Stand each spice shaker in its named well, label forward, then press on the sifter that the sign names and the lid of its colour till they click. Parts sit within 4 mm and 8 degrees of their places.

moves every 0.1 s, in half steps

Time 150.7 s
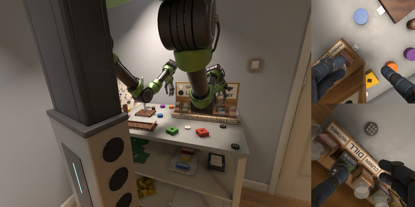C518 R604585480500600500410500456050t500466645i512533647m488533646e550554401 L523573537501600498464502593057t500538645i512464647m488464647e477554462

R400538413 L399440584496486502500
R392540419 L398442587496486502500
R384542431 L398448585497484499500
R374542453 L393454585497484499500
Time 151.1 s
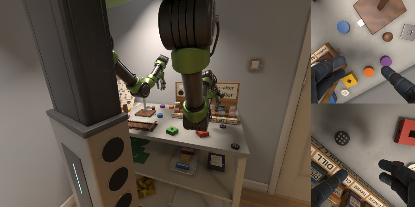C518 R586591467500600500410500456050t500466645i512533647m488533646e539566387 L506564551501600496456504590057t500538645i512463647m488463647e472549472

R369542475 L388460583497484499500
R365540492 L382472574497482499500
R367540500500502500500 L376482566498482496500
R370542503 L369496556500482496500
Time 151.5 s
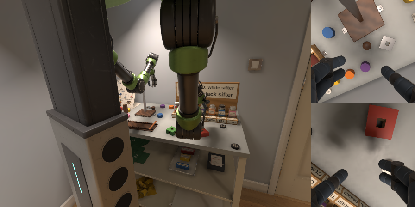C518 R567598466500600500410500456050t500466645i512533647m488533646e529571379 L489560563502600494449506586057t500538645i512463647m488463647e465544482

R379542503 L365508545500482496500
R408542499 L364522534500480496500
R441538500 L366534522500480496500
R471532498 L370550514503480497500
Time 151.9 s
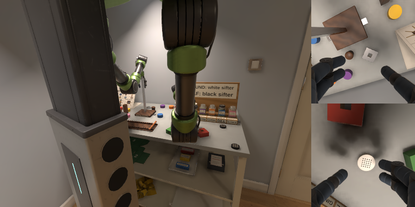C518 R549605467500600500410500457050t500466645i512533647m488533646e523572376 L464564570506600494439508579057t500538645i512463647m488463647e453545485

R487526499 L376562507504480498500
R495516498 L384578499503478501500
L393590495503478501500
L404602490502478505500
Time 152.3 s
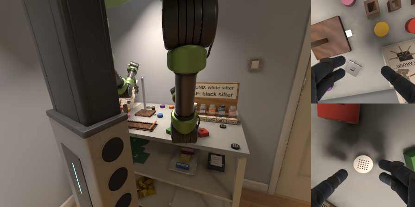C518 R548608467500600500410500457050t500466645i512533647m488533646e523573375 L445577571507600496429508571057t500538645i512463647m488463647e444551481

R501498497 L416610489503478507500
L431610487504478509500
L442604487504480509500
L454590485503482507500
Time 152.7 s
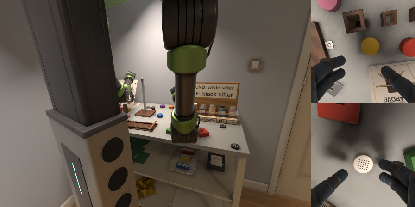C518 R548608467500600500410500457050t500466645i512533647m488533646e523573375 L433596570503600499421503561057t500538645i512463647m488463647e439557475

L464574488503486507500
L474556490502490505500
L483540492502492504500
L490522493
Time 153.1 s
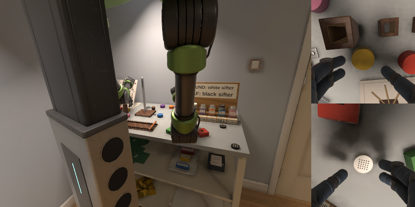C518 R548608467500600500410500457050t500466645i512533647m488533646e523573375 L428605568500600500417500556057t500538645i512463647m488463647e438559472

hold
hold
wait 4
L504496498
hold
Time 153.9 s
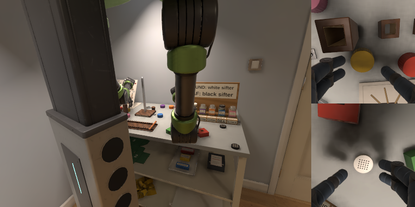C518 R548608467500600500410500457050t500466645i512533647m488533646e523573375 L428606568500600500417500556057t500538645i512463647m488463647e438559472

hold
L501496497
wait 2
R501516497 L498518496
R501534497 L498538496
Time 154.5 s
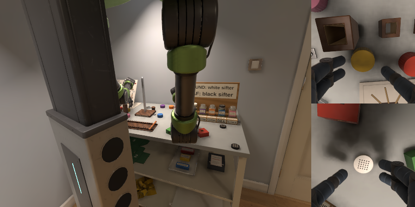C518 R548609467500600500410500457050t500466645i512533647m488533646e523573375 L428607568500600500417500556057t500538645i512463647m488463647e438559472

R501548497 L498550495501500502500
R501546497t500504500i500496500m500496500 L498544496t500496500i500504500m500504500
R501532497t500505500i500495500 L499528498t500495500i500505500m500505500
R501518497t500505500i500495500m500495500 L499514498t500495500i500505500m500505500
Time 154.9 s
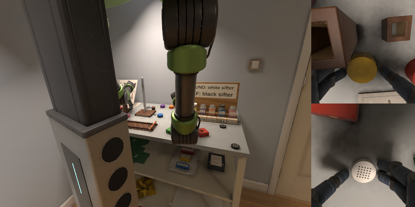C518 R548616467500600500410500457045t500469645i512531647m488531646e523573374 L428614568499600500417500556052t500535645i512466647m488466647e438560472

Rt500505500i500495500m500495500 Lt500495500i500505500m500505500
Rt500505500i500495500m500495500 Lt500495500i500505500m500505500
Rt500505500m500496500 Lt500495500i500505500m500505500
R501504497t500505500i500495500m500496500 Lt500495500i500505500m500506500
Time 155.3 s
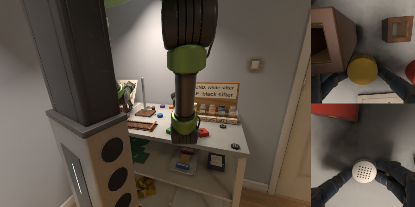C518 R548616467500600500410500457036t500474646i512528647m488526646e523573374 L428615568499600500417499556042t500530646i512471647m488471647e438559472

Rt500501500i500495500m500501500 Lt500501500i500501500m500501500
Ri500495500 L501498497t500497499i500502499m500503499
Rt500499500i500495500 Lt500494499i500504499m500504499
R500502496t500503499i500498499m500497499
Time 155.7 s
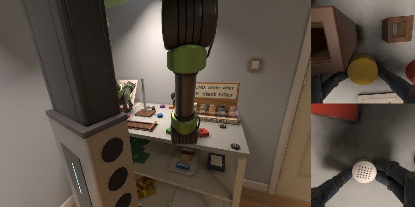C518 R548616467500600500410500457036t500474646i512526647m488527646e523573374 L428615568499600500417499556040t500530645i512472646m488472647e438559472

R500492496t500507498i500496499m500495499 L501488497t500494499m500504499
R500480496 L501476497
R501456497 L501456497
R499442498t500505499 L500442496m500505499
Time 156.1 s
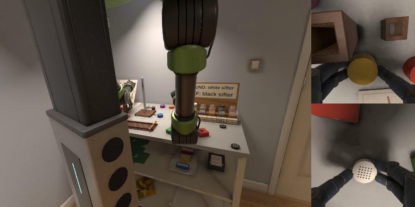C518 R548614467500600500410500457033t500476645i512526646m488526646e523573374 L428612568499600500417499556040t500529645i512472646m488472647e438560471

R499450498 L499450498
hold
hold
L501496497
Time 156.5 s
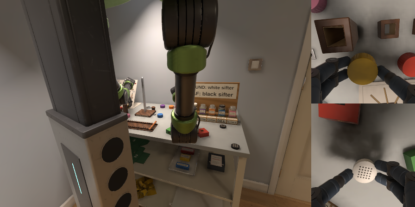C518 R548608467500600500410500457033t500476645i512526647m488526646e523572375 L428606568499600500417499556040t500529645i512472646m488472647e438559472

hold
hold
R518486501 L512478492501504497500
R539474505 L524456489502508495500
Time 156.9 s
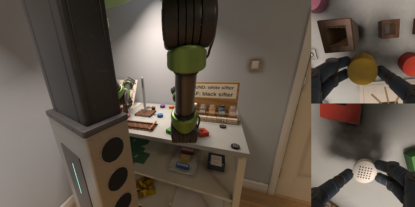C518 R549607467500600500410500457033t500476645i512526647m488526646e523572375 L429605568500600500418500557040t500529645i512472646m488472647e438559472

R567462512 L541430480503512492500
R588460516 L550416465502516490500
R606456521 L555412443504518489500
R617454522499498498500 L558414418504520489500
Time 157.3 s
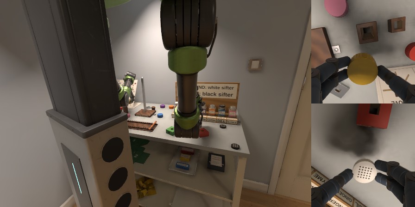C518 R561601470500600500410500457033t500476645i512526647m488526646e527570381 L436594563505600502422502563040t500529645i512472646m488472647e439562468

R622452524 L559428397505520491500
R626454523 L558444385504520494500
R627456525 L564460378505520496500
R627456525 L570472377504518498500
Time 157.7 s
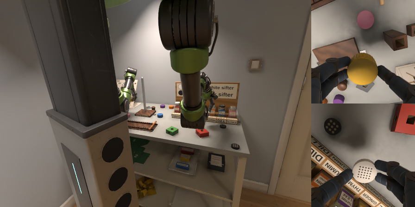C518 R582594474500600499410500456033t500476645i512526647m488526646e536565390 L446583546509600505430503571040t500529645i512472646m488472647e441568456

R627456525 L582482383503518501500
R627456525 L592488391501516502500
R626456523 L605492407502516504500
R627458525 L617494419500516504500
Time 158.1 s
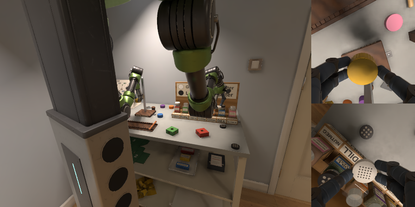C518 R606586479500600499410500456033t500476645i512526647m488526646e548557398 L463581527508600506438500579040t500529645i512472646m488472647e444573443

R627458525 L627496435500516504500
R624462524 L632496448498514505500
R607470520 L636496462497514503500
R583480516 L639496469497514503500
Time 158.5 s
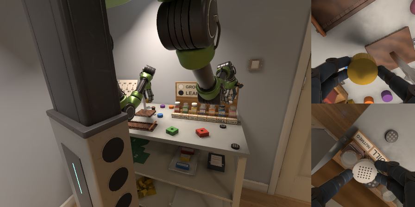C518 R626581483500600499410500456033t500476645i512526647m488526646e560544406 L485580518505600505445499583040t500529645i512472646m488472647e450573441

R552496510 L640498475497514503500
R528506505 L639498478497514503500
R513512501 L639496482497514503500
R506512499 L640496484498516501500
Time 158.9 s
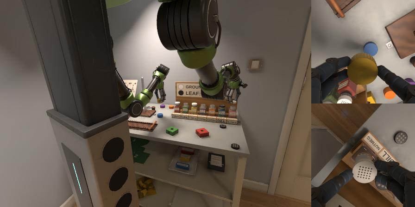C518 R631582485500600500410500456033t500476645i512526647m488526646e564539408 L508580515503600503452499588040t500529645i512472646m488472647e461569444

L640496486498516501500
L641498488498514501500
L642496490498514501500
L640496490500514500500
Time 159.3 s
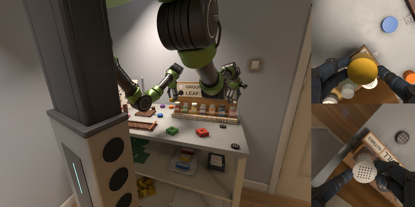C518 R632582485501600500410500456033t500476645i512526647m488526646e564539408 L532580513501600501460499591040t500529645i512472646m488472647e474562448

L639496489500514500500
L637498489500514500500
L629498489500514500500
L618498489500512500500
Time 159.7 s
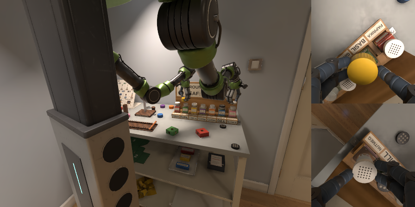C518 R632582485501600500410500456033t500476645i512526647m488526646e564539408 L555580512500600501467499594040t500529645i512472646m488472647e488552451

L599496491500510500500
L582496492500508500500
L561496495499506498500
L544498496499506498500
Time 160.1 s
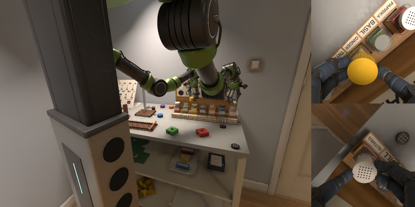C518 R632583485501600500410500456033t500476645i512526647m488526646e564539408 L567580511500600501471499596040t500529645i512472646m488472647e498543452

hold
L508498499
hold
hold
L497498499
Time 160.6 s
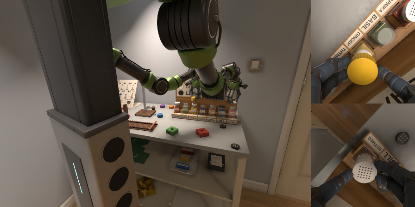C518 R632583485501600500410500456033t500476645i512526647m488526646e564539408 L571580511501600500473500596040t500529645i512472646m488472647e500540453

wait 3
R495496498 L496500500
L494500501
hold
Rt500504500m500495499
hold
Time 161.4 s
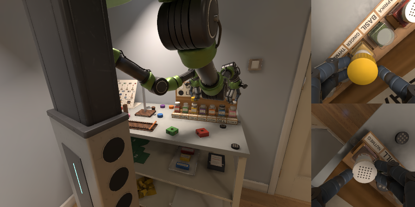C518 R631582485501600500410500456033t500475645i512526647m488526646e564540407 L570580511501600500473500596040t500529645i512472646m488472647e500541453

hold
hold
R499512498 L500512500
R499524498 L500524500501500502500
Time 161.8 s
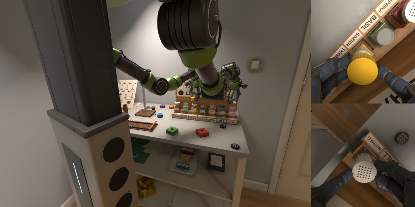C518 R631583485501600500410500456033t500475646i512526647m488525646e564540407 L570580511501600500473500596040t500529645i512472646m488472647e500541453

R499532498 L500532500
R499530498 L499530498
R497526499 L497528499
R497522499 L497528497
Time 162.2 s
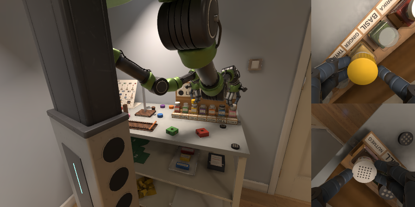C518 R632588485500600500410500456033t500475646i512526647m488525646e564540407 L571585511500600501473499596040t500529645i512472646m488472647e500541452

R497514499 L497520499
L497510499
hold
hold
R497502499501500502500t500504499i500497499m500497499
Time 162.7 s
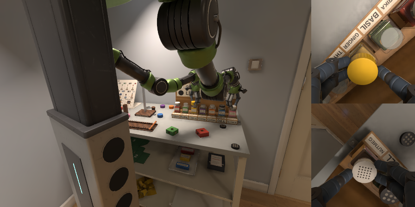C518 R632590485501600500410500456033t500475646i512526646m488525646e564540407 L571588511500600501473499596040t500529645i512472646m488472647e500541452

R497504499t500501500i500499500m500499500
Rt500499500i500501500m500501500
R497500497t500497500i500502500m500502500
R496484495t500496500i500504500m500504500
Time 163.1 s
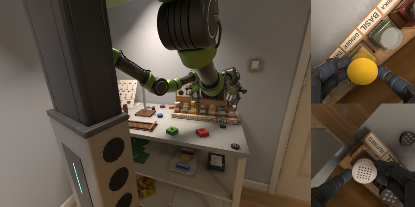C518 R632590485500600500410500456036t500474646i512527647m488526646e564540407 L571588511500600501473499596040t500529645i512472646m488472647e500541452

R490466493502500499500t500496500i500505500m500505500
R468466481t500494500
R446480472i500502500
R447500473
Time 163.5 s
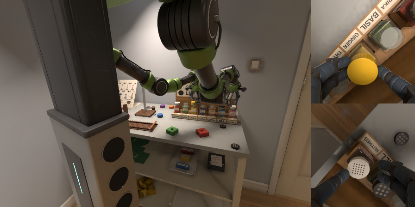C518 R628586482500600501410501456046t500468646i512532647m488531646e561545404 L571588511500600501473499596040t500529645i512472646m488472647e500541452

R467512484t500499499
R488526492498500501500
R497536499 L498502501
R497546497 L498510501
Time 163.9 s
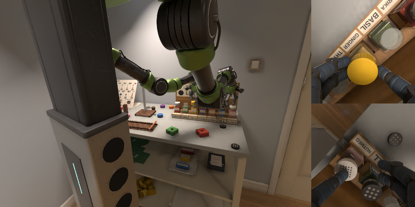C518 R624588481501600502410502456046t500468644i512532647m488531646e559548402 L571588511500600501473499596040t500529645i512472646m488472647e500541452

R497556497t500500501 L500518500499500498500t500496499i500503499m500503499
R494554496t500499502 L500518500t500499500i500501500m500501500
R494550496t500498503 L501516502t500501500i500499500m500499500
R493532494t500497504 Lt500502500i500498500m500498500
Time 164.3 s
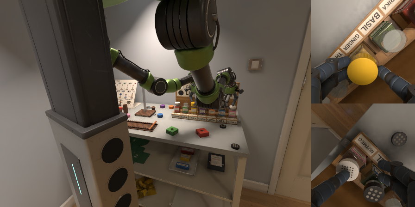C518 R625589481505600503410506456044t500470643i512532647m488531646e558549402 L570590511501600500473500596042t500530646i512472647m488471647e500541452

R492510492 L503500503t500503500i500496500m500496500
R492494492t500496504 L505476502t500504500i500495500m500495500
R498484496t500496503 L504454494t500505500i500495500m500495500
R524486509 L511454465
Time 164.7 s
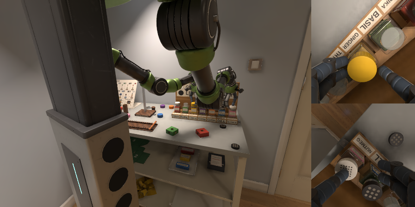C518 R624588481503600502410503456046t500468646i512532647m488531646e558548402 L571590511500600500473500596049t500533646i512468647m488467647e500541453

R549490522 L514474437t500502500
R548498520 L514496437
R530508513t500501499 L507512462
R508520503t500502498 L501526487
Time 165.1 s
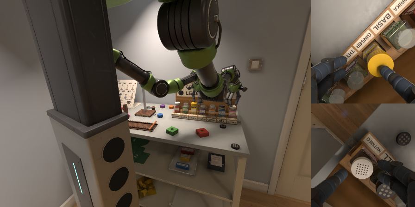C518 R631587484500600500410500456049t500465647i512532647m488531646e564541407 L573586503501600501473500596053t500536646i512465647m488465647e500543448

R498526501t500508498i500496500m500496500 L497538497
R496520500i500495500 L497544497
R498514501m500496500 L497552497
Rt500499500i500495500m500496500 L497552497
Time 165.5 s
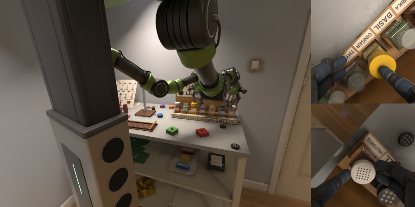C518 R631590484500600500410500456038t500472645i512528646m488528646e564541407 L574588503501600504472497596053t500535644i512465647m488465647e501543448

Rt500499500i500495500m500496500 L497548497t500501502
Ri500495500m500496500 L495530498
Ri500495500m500496500 L495510498t500502503
Ri500495500m500496500 L495492498t500502504
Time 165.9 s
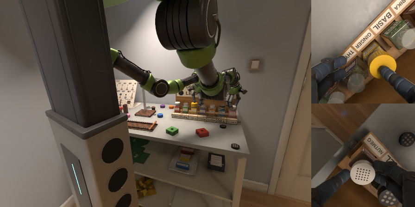C518 R631591484500600500410500456035t500471645i512523647m488524646e564540407 L574588503500600505472495596053t500536644i512465647m488465647e501542447

Rt500502500i500499500m500499500 L493480505
Rt500505499i500498499m500498500 L484482533
Rt500506499i500498499 L477488561
R496486495t500506499i500496499m500496499 L478498558t500499499
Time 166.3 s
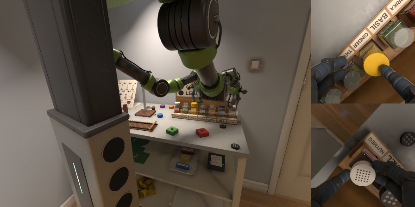C518 R632591484500600500410500456034t500472645i512523647m488524647e564541407 L572586507500600501473499596055t500538647i512465647m488465647e500542450

R497474497i500495499 L485510535t500499498
R497474499 L494526511
Rm500495499 L498534501t500494499i500504500m500504500
R497490499 L497532499t500495500i500505500m500505500
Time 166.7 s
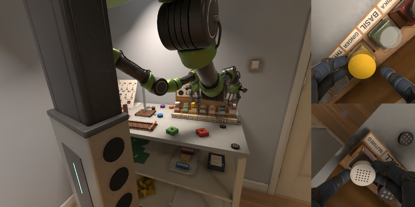C518 R631588484500600500410500456033t500473645i512522647m488524647e564541407 L571589511500600500473500596053t500535646i512466647m488465647e500541452

R497494499 Lt500495500i500505500m500505500
Lt500495500i500505500m500505500
Lt500495500i500505500m500505500
L497500499t500495500i500501500m500506500
Lt500498500i500501500m500501500
